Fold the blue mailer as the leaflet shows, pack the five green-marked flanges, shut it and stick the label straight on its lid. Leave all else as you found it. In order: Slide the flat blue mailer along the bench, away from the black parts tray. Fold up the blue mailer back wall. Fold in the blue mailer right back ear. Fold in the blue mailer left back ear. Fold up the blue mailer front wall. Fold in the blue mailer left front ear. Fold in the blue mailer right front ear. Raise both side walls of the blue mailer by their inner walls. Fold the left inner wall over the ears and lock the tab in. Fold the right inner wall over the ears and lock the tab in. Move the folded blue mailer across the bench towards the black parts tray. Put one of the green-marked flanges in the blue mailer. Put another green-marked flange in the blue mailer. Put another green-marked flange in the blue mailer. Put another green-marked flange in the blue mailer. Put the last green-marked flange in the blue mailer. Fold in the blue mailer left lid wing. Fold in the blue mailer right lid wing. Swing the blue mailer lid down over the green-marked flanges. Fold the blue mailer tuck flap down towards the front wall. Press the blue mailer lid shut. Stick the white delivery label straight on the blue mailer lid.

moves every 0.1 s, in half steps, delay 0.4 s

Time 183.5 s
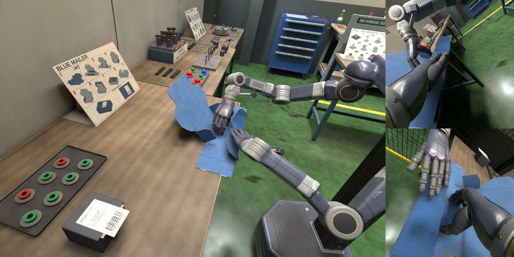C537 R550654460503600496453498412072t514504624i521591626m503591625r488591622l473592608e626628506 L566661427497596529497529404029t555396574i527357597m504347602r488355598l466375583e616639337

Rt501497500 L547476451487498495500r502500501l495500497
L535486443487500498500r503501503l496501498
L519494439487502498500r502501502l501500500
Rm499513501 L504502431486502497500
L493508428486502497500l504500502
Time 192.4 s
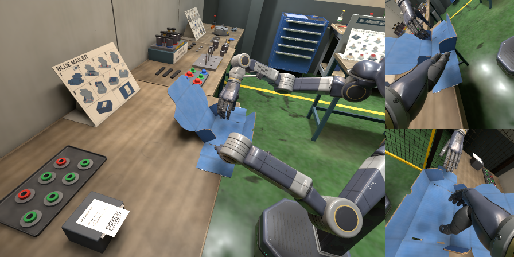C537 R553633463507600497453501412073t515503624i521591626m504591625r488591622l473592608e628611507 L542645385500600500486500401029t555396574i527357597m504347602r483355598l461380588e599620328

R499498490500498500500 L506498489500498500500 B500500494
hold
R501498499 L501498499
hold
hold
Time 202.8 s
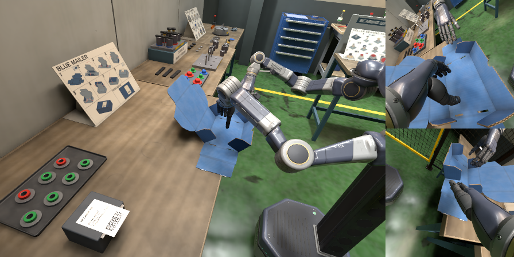C537 R585645517500600500453500412030t555604575i527643597m504654601r482645597l460623585e664622528 L548633447507600499486500401072t515497625i521409626m504409625r488408621l473409608e583607366

Rt523464522i497487513m500489510r501493507l501499502
Rt511435539i496472522m500473519r503485513l503497504
Rt475414544i496472519m500461519r504478516l507491510
Rt445419529m500465513r504477515l510484515
Rt448447510i499487506r502483509l508487511
Rt472473499m500493501r501485506
Rt490489497m500498500l502497502
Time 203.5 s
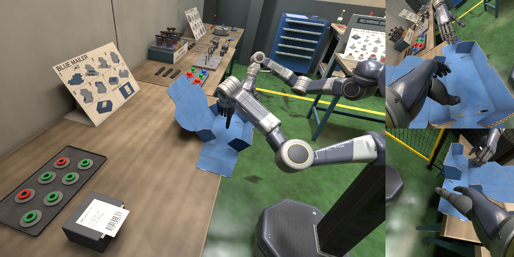C537 R585646517500600500453500412056t576558605i523623615m504634617r484634608l462621588e664623528 L548633447507600499486500401072t515497625i521409626m504409625r488408621l473409608e583607366

Rt494496499
Rt495504501i500491502m500495500r500493501l501496503 L502498496t500496500i500504500m500505500r500506500l500505501
R506498500497502503500t496514501i500484501m500488500r500486501l501491505 L499494484503498500500t500489500i500511500m500512500r500513500l500512501
R508498500493506507500t499512501r500487500 L496490466508494500500m500512500r500512500
R513496499487508512500t500511500i500490500m500489500r500488500l500493503 L494486440515490502500t500490500i500511500m500512500r500512500l500506499
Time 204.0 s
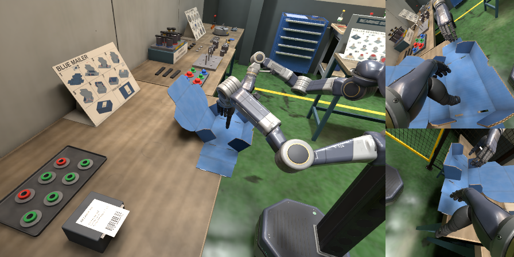C537 R585646517500600500453500412096t520488623i521606624m504606626r487608621l471605601e664623528 L548633447507600499486500401072t515497625i521409626m504409625r488408621l473409608e583607366

R517494501481510518500t500509500i500489500m500488500r500488500l500493503 L491480419520488504500t500491500i500512500m500511500r500510500l500507499e517534419
R521494502476514522500t500511500i500488500m500488500r500488500l500492503 L488476405525486504500t500491500i500505500m500505500r500505500l500503500e526538410
R524496502475518523500t500511500i500489500m500488500r500488500l500485502 L487476398527484502500t500497500i500505500m500504500r500504500l500503500
R524496502475518526500t500510500i500489500m500488500r500488500l500486501 L489480396527484502500t500496500l500502500
R524496502473516527500t500509500i500495500m500488500r500490500l500490499e545550469 L493486398528484504500t500497499i500505499
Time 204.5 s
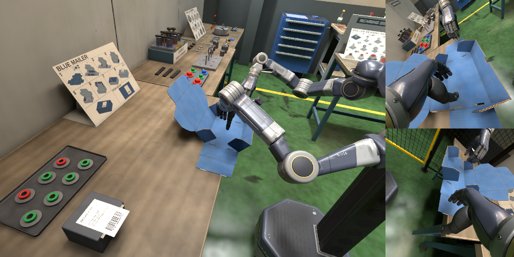C537 R587645517493599492449490414072t515503625i521588626m504592626r487591622l472595607e667626528 L546631438505600507491508401046t515485625i521423626m504424625r488424621l473421610e584611359

R522498504472516526500t500509500i500495500m500494500r500495500l500497500 L500498402531484507500t500492498i500505499m500503499
R522498504474518524500t500503500m500496500r500497500l500495500 L509510407534482507500t500499500i500500499m500501500
R524498502474518524500t500504500 L519526414537482507500i500498500m500499500e589586467
R524498502474516524500t500503499i500498499m500497499 L526538419538482509500e600588484
R524500502474516524500t500502500i499500500m500499500 L529542422539482507500m500499500
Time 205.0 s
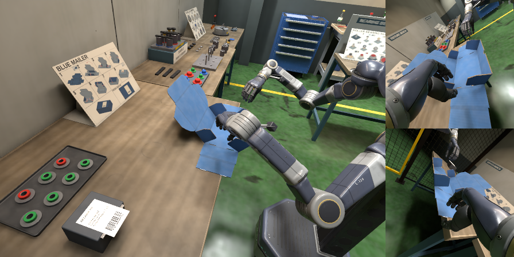C537 R592644517467590472443458430039t515518625i521572626m504572626r487572622l472577609e681640521 L543625412498594534505534406031t515476624i521431625m504430625r488430621l473427609e595624336

R524502502474516524500t500501500i500501500 L529544422539482507500
R521506502475516523500 L529546425538484509500
R515516502478514520500 L527548432535484508500
R507532499482510516500 L519560447530488505500
R500546497488506511500 L510568464522492504500
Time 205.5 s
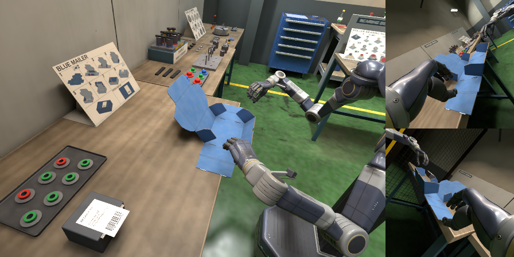C537 R597643518442570459447429454031t515524624i521569625m504569625r487571622l472573609e689653507 L548633390482575563517566426031t515476625i521430625m504430625r488430621l473427609e621648330

R492552497 L499570487513496502500
R486550497499500501500 L490562504503498500500
R485534498 L488544511
R487518498 L490524509
R493506498 L495510507500500500500
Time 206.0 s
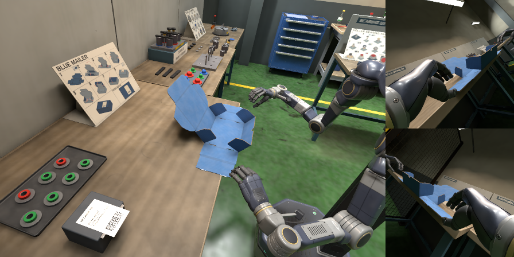C537 R599650518428553455455415472031t515524625i521570625m504570626r487571622l472573609e691661493 L552648376469553578520585450031t515476625i521430625m504430625r488430621l473427609e640661341

hold
L501498499
hold
hold
hold
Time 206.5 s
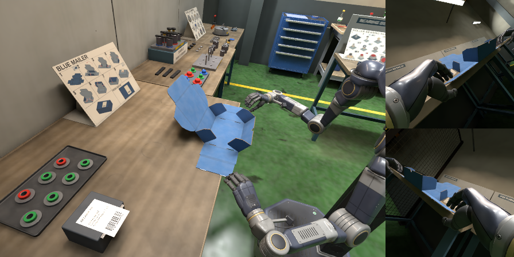C537 R595657517428553455455415472031t515524625i521570625m504570626r487571622l472573609e689661493 L550657378468553579520585451031t515476625i521430625m504430625r488430621l473427609e640662343

R503498500
L500498500
R501498501
R501498501
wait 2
R496500496 L500498506
R485500489 L495498518e499498496
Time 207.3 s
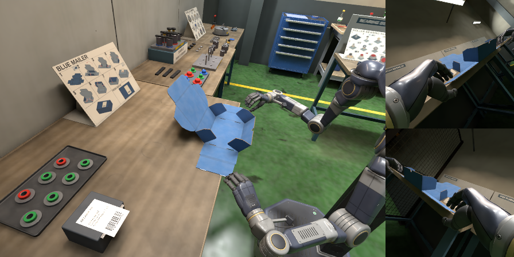C537 R595657518428553455455415472031t515524625i521570625m504570626r487571622l472573609e690661493 L549657378468553579520585451031t515476625i521430625m504430625r488430621l473427609e640662343

R472500482 L489498532
R463498477e494498505 L484498542
R463498477 L484500542
R471498483 L489500532
R485498489 L494498520
R495498494 L500498508
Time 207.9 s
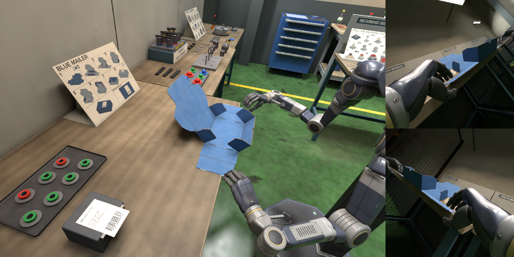C537 R592657516428553455455415472031t515524625i521570625m504570626r487571622l472573609e688661493 L548657382468553579520585451031t515476625i521430625m504430625r488430621l473427609e640661342

hold
hold
Rt500502500i500499500m500499500r500499500l500499500 Lt500498500
Rt500506500i500495500m500494500r500495500l500495500 Lt500494500i500504500m500505500r500505500l500504500
Rr500495500
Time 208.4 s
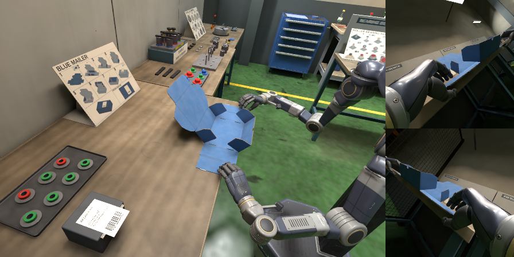C537 R585657512428553455455415472031t515524625i521570625m504570626r487571622l472573609e687661494 L545657390468553579520585451031t515476625i521430625m504430625r488430621l473427609e638661344

Rt500505500i500495500m500494500r500495500l500495500 Lt500495500m500505500r500505500l500505500
Rt500505500i500494500m500494500r500495500l500494500 Lt500495500i500504500m500505500r500505500l500505500
Rt500504500m500494500r500495500l500494500 Lt500496500m500505500r500505500l500505500
Rt500505500i500494500m500494500r500495500l501494500 Lt500495500i500504500m500505500r500505500l500506500
Rt500505500i500494500m500494500r500495500l501494500 Lt500495500i500504500m500505500r500505500l500506500
Rt499505500i500494500m500499500r500495500l500494500 Lt500495500i500504500m500505500r500505500l500506500
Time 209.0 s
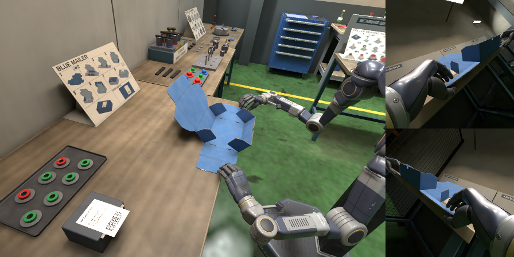C537 R585657512428553455455415472020t515530625i521565626m504564626r487565622l472568609e687661494 L545657389468553579520585451021t515471625i521434625m504435625r488434621l473431609e638661344

Ri500494500m500500499r500494500l500494500 Lt500495500i500504500m500505500r500505500l500506500
Rt500508497i499496498m500495498r500492500l500494500 Lt500500499i500504500m500500499r500505500l500506500
Rt502519492i499490495m500491496 Lt500500499i500504500m500500499r500505500l500505500
Rt504529486i499484492m500490495r501495498 Li500505500r500500499
Rt504530485m501490495r501493497 Lt501491498i500502499m500502500r500502499l500500499
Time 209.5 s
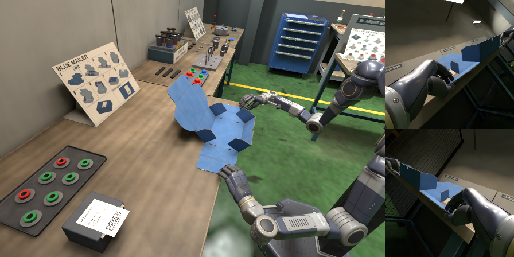C537 R585657512428553455455415472007t515535625i521557626m504558627r487557622l472557609e687661494 L545657389468553579520585451008t515464625i521440625m504442626r488443622l472441610e638661344

Rt504529487m501489495 Lt502479493i500507497m500505498r500503499
Rt503527488r501493497 Lt503469487i499513494m500508497r500503499l500499500
Rr502492496 Lt504471486i499515493m501509496r501505498
Lt504473487m501510495r501507497
Lt504475488i499515493m501511495
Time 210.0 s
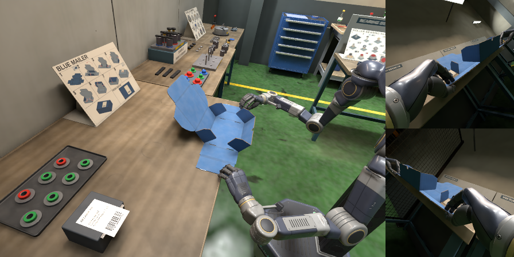C537 R585656512427552455456415472002t515539623i522555625m504557626r487554623l472552609e687661494 L545657389468553579520585451007t515465624i521444626m504442625r488446621l472447609e638661344

Lr501507497
hold
hold
R501500499503500494500 L501498501494500497500
R500490497505500493500 L503488503493500498500
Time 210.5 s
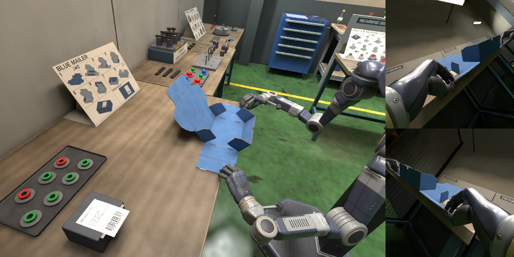C537 R585656512427551455457414472002t516539623i523555625m504557626r488554622l472552609e687661494 L545656389467552579519586452002t515460623i521444625m504442625r487445622l472446609e638661344

R500478494512500492500 L504474507486500499500
R498464489522500488500 L505462512476500503500
R495456480530500486500 L508456520467500509500
R495456472537500485500 L512454527461500511500
R493458463542500486500e502484531 L516458535459502511500
R488464457543500485500t506527487m500493496 L517462542456502511500i499511495m500507496
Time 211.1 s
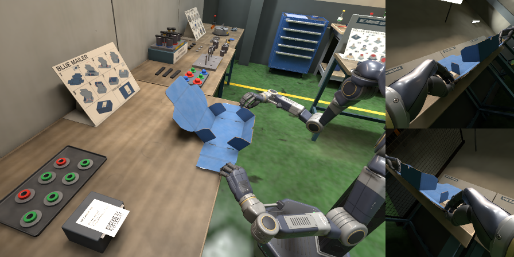C537 R585653512428556459455417467001t515540623i523555625m504556626r488553622l472552609e687660495 L545653390466556575518582446000t515459623i521444624m504443625r487445622l472446609e637661342

R486472453542498483500i498492496m500493497 L518470549456500511500i499508497r501507497e468476475
R484478450540498485500i498494497m500494497r501491496 L518478552457500512500t507473488i500505498m500506497e466474477
R484484447542500486500t509529487i499496499 L518484552458500514500i500503499m500505498r501509496e460474483
R485488446540500485500t510530486i499498499r501490495 L521488552460500513500t510471487i500502499
R485486446536500486500m501495498 L522486553461500511500i500501500r501511495
